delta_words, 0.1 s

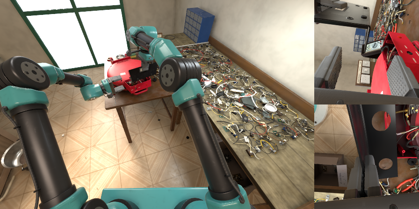R -77 454 703, -15 98 -9, -51 0 86, 2. L -232 527 648, 86 0 51, 0 100 1, 70. Camera 739, 0 75 66, 100 0 0

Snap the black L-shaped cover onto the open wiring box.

R right 0 tipaway 0 close 2 L right 3 away 2 close 40
